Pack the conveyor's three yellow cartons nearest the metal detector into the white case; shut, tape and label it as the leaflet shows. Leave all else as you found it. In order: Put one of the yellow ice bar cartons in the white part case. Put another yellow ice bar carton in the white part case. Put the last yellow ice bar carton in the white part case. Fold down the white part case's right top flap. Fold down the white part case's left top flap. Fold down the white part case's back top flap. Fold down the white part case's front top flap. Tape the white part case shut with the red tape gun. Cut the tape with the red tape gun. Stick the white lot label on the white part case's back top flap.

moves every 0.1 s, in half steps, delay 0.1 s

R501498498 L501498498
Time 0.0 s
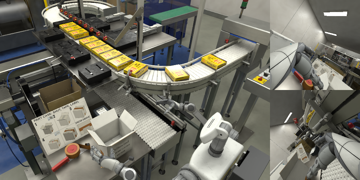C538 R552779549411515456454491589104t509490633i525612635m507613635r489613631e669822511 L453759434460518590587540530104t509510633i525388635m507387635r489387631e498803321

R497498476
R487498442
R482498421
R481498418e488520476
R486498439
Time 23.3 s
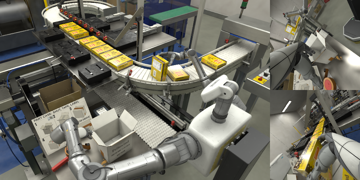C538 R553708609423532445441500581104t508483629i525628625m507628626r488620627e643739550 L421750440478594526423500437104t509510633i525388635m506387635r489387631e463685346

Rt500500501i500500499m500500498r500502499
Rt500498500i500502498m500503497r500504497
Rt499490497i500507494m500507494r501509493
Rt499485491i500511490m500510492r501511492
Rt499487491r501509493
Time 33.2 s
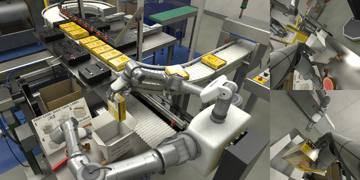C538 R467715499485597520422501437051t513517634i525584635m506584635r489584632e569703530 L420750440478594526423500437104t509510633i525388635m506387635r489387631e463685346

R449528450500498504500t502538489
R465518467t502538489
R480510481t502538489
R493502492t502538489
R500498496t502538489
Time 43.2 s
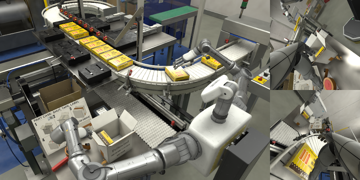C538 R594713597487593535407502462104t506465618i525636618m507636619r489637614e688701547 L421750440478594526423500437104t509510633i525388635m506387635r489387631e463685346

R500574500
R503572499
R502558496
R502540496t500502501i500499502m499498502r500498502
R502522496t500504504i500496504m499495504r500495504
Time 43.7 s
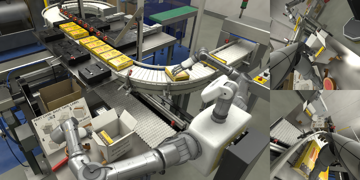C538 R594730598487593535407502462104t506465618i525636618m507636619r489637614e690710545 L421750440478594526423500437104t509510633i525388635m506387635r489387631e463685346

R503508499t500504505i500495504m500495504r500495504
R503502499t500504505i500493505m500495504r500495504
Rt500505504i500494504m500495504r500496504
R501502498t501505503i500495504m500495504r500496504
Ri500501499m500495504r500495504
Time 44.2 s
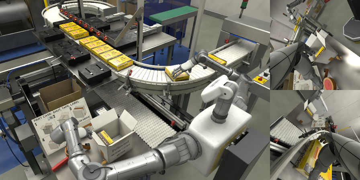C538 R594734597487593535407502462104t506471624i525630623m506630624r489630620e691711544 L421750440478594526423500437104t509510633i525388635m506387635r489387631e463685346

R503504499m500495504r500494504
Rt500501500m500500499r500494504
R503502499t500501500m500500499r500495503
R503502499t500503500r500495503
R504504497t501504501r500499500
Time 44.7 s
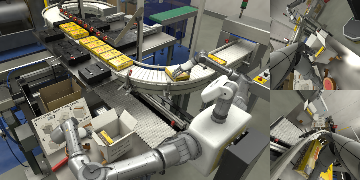C538 R594734597487593535407502462104t507476626i525631622m506627627r489623626e691712544 L421750440478594526423500437104t509510633i525388635m506387635r489387631e463685347

Rt501505501
R503504499t500501500r500501499
R503504499t500506503i500497502m500498501
R501504498t499505503r500499500
R501504498t500507502i500496502m500497501r500497501
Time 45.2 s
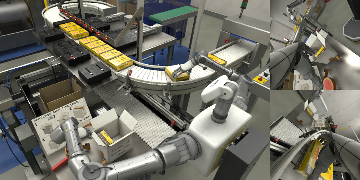C538 R594735597487593535407501462104t508479627i525630623m506627627r488625625e691712544 L421750440478594526423500437104t509510633i525388635m506387635r489387631e463685347

Rt500508502i500497501m500497501
Rt499509502i500497501m500497501
Rt499510503m500496501r501497501
Rt499511504i500497502m500495502
Rt499512504i500496502
Rt499513504
Rt499515504i500495502m500495501r501496501
Rt499516504
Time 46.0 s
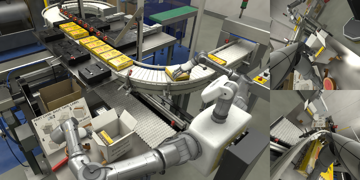C538 R594735597487593535407501462104t508481628i525626625m506625627r488624625e691712544 L421750440478594526423500437104t509510633i525388635m506387635r489387631e463685347

Rt499517504i500494502m500494501
Rt499518505i500494503m500494502
Rt498518505
Rt498520505i499493503m500493502
Rt498521505
Rt498522505i499492503r501496502
Rt498523505i500492503m500492502r501495502
Rt498524505i500491503
Rt498525505r501494502
Rt498526505i499490504
Rt498527505m500491502
R503498499499500502500t498528505i499489504r501493502
R503494499497500505500t498529505m500490502
R504488502492500507500t498530505i499488504
R503480504487500507500t498531505i499487504
R500464504476502499500t498532505m500490502
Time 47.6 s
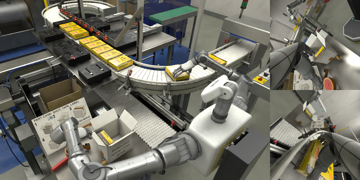C538 R594734598484594532407497463104t508483628i525625625m507625628r489623625e691713544 L421750440478594526423500437104t509510633i525388635m506387635r489387631e463685347

R498452504467504490500t498534505i499487505m500489502
R491448495465512489500t498534505r500493503
R488452485467524490500t498534505
R488460480471532494500t498533505i498486504r500492503
R487466482475534496500t498533505
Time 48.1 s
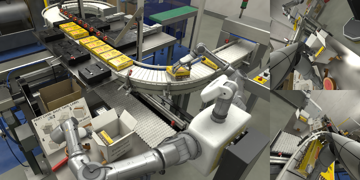C538 R592723596494600505403495476104t508483628i526625626m507624628r489623625e682706550 L421750440478594526423499437104t509510633i525388635m506387635r489387631e463685346

R483472485476536499500t498534505r501491503
R479476489479538503500t498534505i499487504
R478478491480538503500t498534505
R477478493480538503500t498534505
R477478493479536505500t498534505
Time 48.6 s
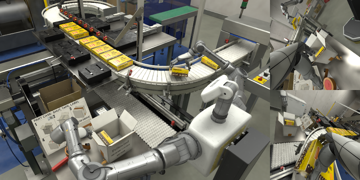C538 R586717592493599487401495512104t508482628i526624626m507624628r489623625e681702551 L421750440478594526423499437104t509510633i525388635m506387635r489387631e463685346

R478480495480538508500t498534505
R479480498482538509500t498534506i499488504
R481482502484538510500t498534506
R482480504483538512500t498534506m500490502
R481482506482538513500t498534505
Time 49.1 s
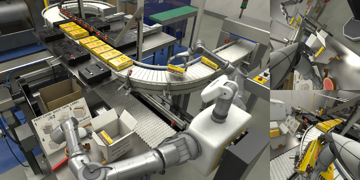C538 R579712592480595474412495547104t508482628i526624626m507624628r489623625e681701551 L421750440478594526423500437104t509510633i525388635m506387635r489387631e463685346

R482482509483536516500t498534505
R487484512483536516500t498534505
R495484515482534518500t498534505
R503484520480530521500t498534505
R518486527478522525500t498534505
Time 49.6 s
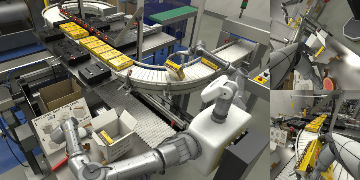C538 R575708595458585468434495575104t508483628i525624626m507624628r489622626e683702550 L421750440478594526423500437104t509510633i525388635m506387635r489387631e463685346

R531492531475514528500t498534505
R542496537473508531500t498534505
R548500538473502531500t498534505r500492503
R553506538473500531500t498533505
R553512536472500533500t498533505
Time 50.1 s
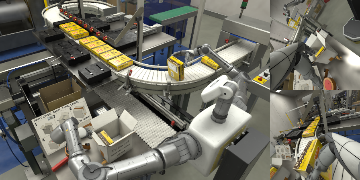C538 R583706605435560454442499581104t508483628i525625626m507624628r488622626e688708547 L421750440478594526423500437104t509510633i525388635m506387635r489387631e463685346

R553514533474500534500t497534505r501491503
R548512529477500531500t498525505i499491503m500492501r501493502e487542498
R529506517486498520500t499508502i500497501m500497500r500498501e489522499
Rt500499500i500501500m500501500r500501500
Ri500501500m500501500
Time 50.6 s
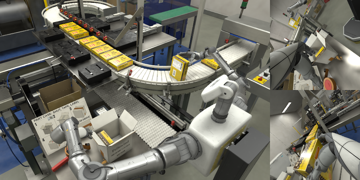C538 R594708612423533445442500581104t508482628i525625625m507625628r488623626e687719544 L421750440478594526423499437104t509510633i525388635m506387635r489387631e463685346

R500500496500500500500i500500499m500501499r500501499
Rt500501500i500500499
Rt500498499i500502497m500502497r500503497
Rt499491497i499508493m500507494r500504496
R501498498t499486489i499515488m499511490r501508493
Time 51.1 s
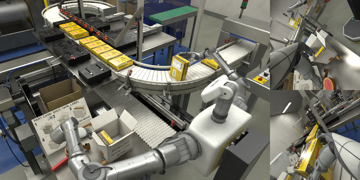C538 R593708612423533445442500581104t508479627i526628622m507628625r488626623e687719544 L421750440478594526423500437104t509510633i525388635m506387635r489387631e463685346

Rt499488490i500511491m499508493r501509493
Rt499489492i500505497m500503497r500508494
Ri500499501
Ri500498503
Ri500497503r500501499
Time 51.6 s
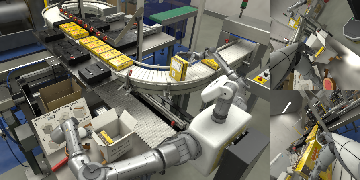C538 R593708612423533445442500581104t506468621i525640614m507637618r488637615e687719544 L421750440478594526423500437104t509510633i525388635m506387635r489387631e463685346

R503494499503498499500t500498498i500497503
R512474506515488497500
R521452515530478495500
R520446514537472494500
R513452509539470493500t500502501i500499501m500499501r500498502
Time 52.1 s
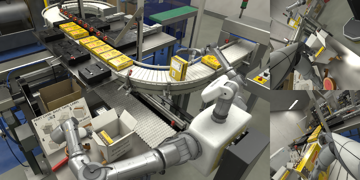C538 R596702614430543442433490573104t506465618i525637617m507637618r488637614e683716548 L421750440478594526423499437104t509510633i525388635m506387635r489387631e463685346

R505462503545468491500t500504505i500495504m500496504r500495505
R499470497547466490500t501509508i500492507m500492507r500492507
R492476494547462490500t501511507i500490508m500490508r500490508
R488478492549462491500t501512505i500489508m500489508r500489508
R488482489549462491500t501508503i500489508m500489508r500489507
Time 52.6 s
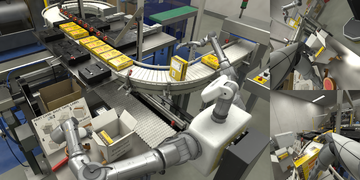C538 R597695615453571448413471539104t507475626i525627625m507627626r489628623e667704556 L421750440478594526423499437104t509510633i525388635m506387635r489387631e463685346

R487484487549462491500i500489507m500489507r500489507
R486486484550462490500t500502500i500489506m500489505r500489505
R486486484552462490500t500503501i500489504m500489503r500489503
R486488484551462492500t501507504i500489502m500489501r500489501
R486490484549462491500t501509505i500491501m500491501r500489500e490470502 Le497504505
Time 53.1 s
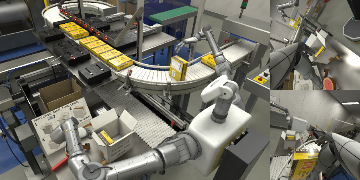C538 R594693613473592471405470496104t508483629i525612635m507612635r489611631e657695559 L421750440478594526423499437104t509510633i525388635m506387635r489387631e463685346

R488492485550462490500t501510503r500495500e504460500
R490490484549462491500t502511502i500495500m500494500r500495500e509470496
R490492484544466493500t502511501i500496500e503484499
R493494487537472494500i500497500m500497500e501494498
R494496490527480496500t500500499e496504500
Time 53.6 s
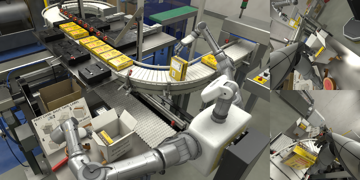C538 R591691611485598512413493451082t510501635i525600636m507599635r489600631e658688559 L421750440478594526423500437104t509510633i525388635m506387635r489387631e463685346

R497498492514488498500t499505500i500493500m500497500e496506500
R500498496507494499500t500499500i500499500m500499500
Rt500501500
Rt500500499m500501500
Rm500501500
hold
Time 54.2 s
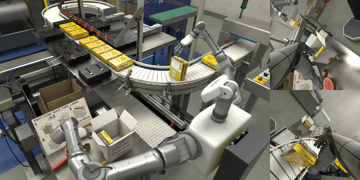C538 R590691610485597521418500443079t511503634i525598636m507598635r489599631e659688559 L421750440478594526423500437104t509510633i525388635m506387635r489387631e463685346

hold
R495520484500498500500
R489540472
R492544476
R497542487
R500542496
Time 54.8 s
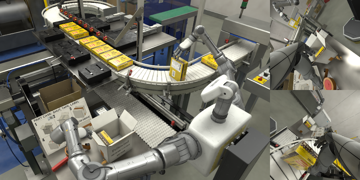C538 R588696607485597521418500443079t511503633i525598636m507598635r489599631e662694558 L421750440478594526423500437104t509510633i525388635m506387635r489387631e463685346

R503538499
R504522497
hold
hold
Rt501503500i500499500m500498500r500498500
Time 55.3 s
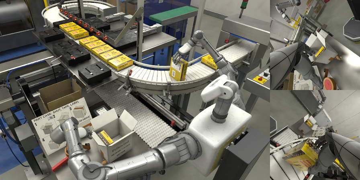C538 R588705606485597521418500443079t511503633i525598636m507598635r489599631e665698557 L421750440478594526423500437104t509510633i525388635m506387635r489387631e463685346

Rt501507500i500496500m500495500r500495500
Rm500495500r500495500
Rt501506501i500496500m500495500r500495500
Rt501505501i500496500m500495500r500495500
Rt501505500i500496500m500495500r500495500
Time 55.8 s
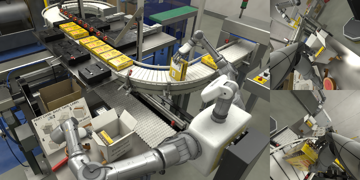C538 R588705606485597521418500443067t512510634i525594636m507593635r489594631e665698557 L421750440478594526423500437104t509510633i525388635m506387635r489387631e463685346

Ri500496500m500495500r500495500
Rt501503500i500495500m500495500r500495500
Rt501504500i500495500m500495500r500495500
Rt500499500i500495500m500501500r500495500
Ri500495500m500501500r500501500
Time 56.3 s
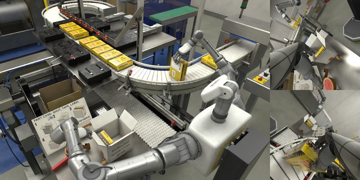C538 R587705606485597521418500443055t513515634i525587636m507586635r489586631e665698557 L421750440478594526423500437104t509510633i525388635m506387635r489387631e463685346

Rt501513498i500494499m500496499r500499500
Rt502529495i499488498m500491498r500497500
Rt504540490i499481496m500488497r500495499
Rt503537491r500494499
R501498498t503538490i499479496m500487498
Rt503537490i498479496
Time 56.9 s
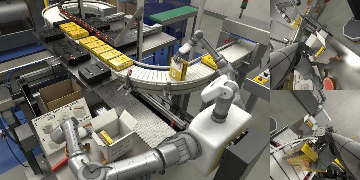C538 R588705606485597521418500443051t513517634i525584635m507585635r489585631e665698557 L421750440478594526423500437104t509510633i525388635m506387635r489387631e463685346

Rt503537490
Rt503538489m499488497
R501494498t503538489
R501476498t503538489
R504452497t503537490
R504438496t503537490
R501434494t503538489
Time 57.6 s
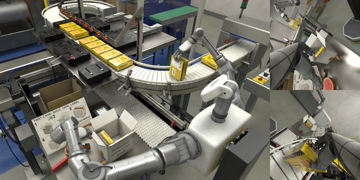C538 R588699606485597521418500443051t513517634i525584635m506585635r489585631e663696558 L421750440478594526423499437104t509510633i525388635m506387635r489387631e463685346

R494440490t503538489
R483450480t503538489
R451470455t503538489
R423486427502498501500t503538489
R404494411t503538489e462508508
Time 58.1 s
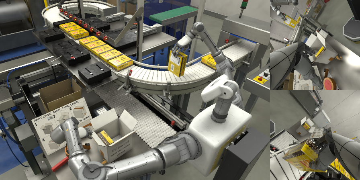C538 R580688599485597521418500443051t513517634i525584635m506585635r489585631e658690559 L421750440478594526423499437104t509510633i525388635m506387635r489387631e463684346

R399494406500498500500t503538489e453508508 Le498510504
R400496405t503538489e443508507 Le498508504
R398496405499498502500t503538489e434506507
R399498406t503537489
R399498406498498504500t503538489
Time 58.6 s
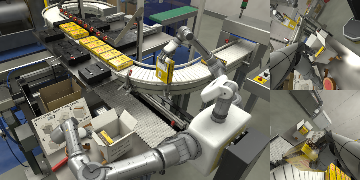C538 R552688575486597521419501441051t513517634i525584635m506585635r489585631e645692561 L421750440478594526423500437104t509510633i525388635m506387635r489387631e463684346

R401500407t503537489
R401498407501496503500t502537489
R405504409t502537489
R407510413t502537490
R413516415499498502500t502537490
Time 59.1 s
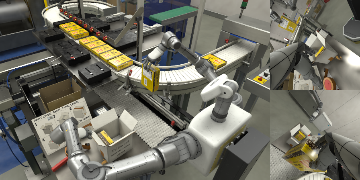C538 R524690550485597521420501440051t513517634i525584635m506585635r489585631e623691560 L421750440478594526423500437104t509510633i525388635m506387635r489387631e463684346

R417524420t502537489
R420532423501498503500t502537489
R424538425501498503500t502537489
R428544425t502537489
R431550429499498502500t502537489
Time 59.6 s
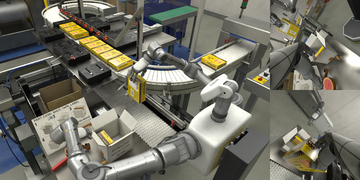C538 R501699529485597521421501439051t513517634i524584635m506585635r489585631e601694554 L421750440478594526423500437104t509510633i525388635m506387635r489387631e463684346

R432554432501496503500t502537489
R433556433t502537490
R434556431501498503500t502537490
R437556434t502537489
R442550442499498502500t502537489
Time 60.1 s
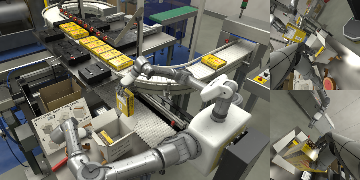C538 R482714510485597521422501437051t513517634i524584635m506585635r489585631e584701544 L421750440478594526423500437104t509510633i525388635m506387635r489387631e463684346

R453542451t502537489
R468528466501498503500t502537489
R483516480t502537489
R494506490t501537489
R500500496t501537489
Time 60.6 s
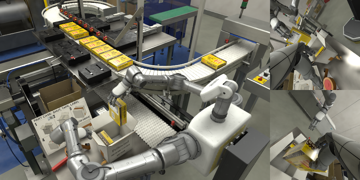C538 R471724500484597520423501436051t513517634i524584635m506585635r489585631e574705536 L421750440478594526423500437104t509510633i525388635m506387635r489387631e463684346

Rt501537489
Rt501537489
Rt501537489
Rt501537489
Rt501537489
Rt501537489
Rt501537489
R506494501t501537489
Rt501537489
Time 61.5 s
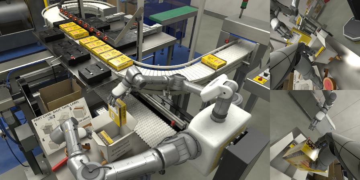C538 R471724500484597520423500436051t513517634i524584635m506585635r489585631e574706535 L421750440478594526423500437104t509510633i525388635m506387635r489387631e463684346

Rt501537489
Rt501537489
Rt501537489
R505514498t501537489
R509550500503500499500t501537489
R510578503504500496500t501537489
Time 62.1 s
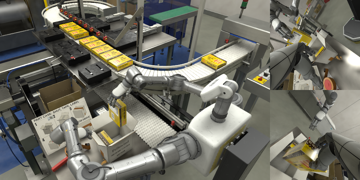C538 R471727500484596521423501436051t513517634i524584635m506585635r489585631e574707535 L421750440478594526423500437104t509510633i525388635m506387635r489387631e463684346

R509584505504500496500t500537489
R510584503504500496500t500537489
R509584500504500496500t500537489
R507586499504502497500t500537489
R505586498504500497500t500537489
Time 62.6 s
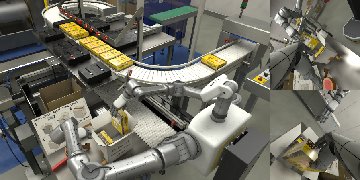C538 R473751501488596524423507436051t513517634i524584635m506585635r489585631e577719534 L421750440478594526423500437104t509510633i525388635m506387635r489387631e463684346

R504586497504500496500t500537489
R504586497504500497500t500537489
R502588496504500497500t500537489
R502588496504500497500t500537489
R503578499505500498500t500537489
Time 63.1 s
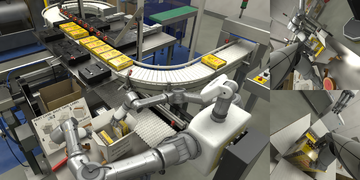C538 R473777501492596527423512437051t513517634i524584635m506585635r489585631e579731529 L421750440478594526423500437104t509510633i525388635m506387635r489387631e463684346

R504562500t500537489
R506544501t500537489
R506530501500500500500t500537489
R507524499t500537489
R506524501t500537489m500487497
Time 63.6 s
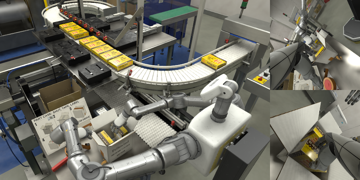C538 R473792502493596529423513437051t513517634i524584635m506585635r489585631e580739525 L421750440478594526423500437104t509510633i525388635m506387635r489387631e463684346

R506520501t499519497i499489499m500494499r500497500
Rt500501500i500500501m500499500r500499500
Rt500499500i500501500m500501500r500501500
Rm500501500
Rt500501500i500501500m500501500r500502500
